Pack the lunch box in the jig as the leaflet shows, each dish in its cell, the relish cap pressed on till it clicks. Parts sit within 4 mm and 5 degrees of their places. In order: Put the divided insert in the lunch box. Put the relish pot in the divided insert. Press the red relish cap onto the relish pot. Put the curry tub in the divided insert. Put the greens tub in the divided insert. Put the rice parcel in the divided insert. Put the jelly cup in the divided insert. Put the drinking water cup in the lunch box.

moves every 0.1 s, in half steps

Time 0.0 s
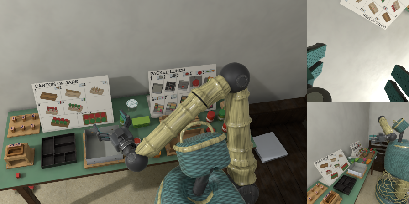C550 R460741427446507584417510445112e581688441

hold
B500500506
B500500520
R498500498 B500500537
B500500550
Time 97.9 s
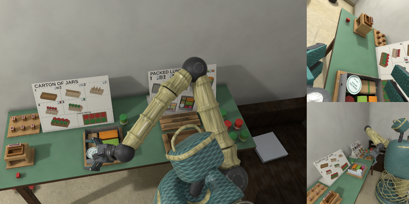C550 R432797417422557526501460592112e553721486

hold
hold
hold
hold
hold
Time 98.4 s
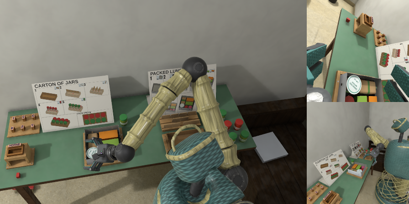C550 R432797417422557526501460592112e553721486

done
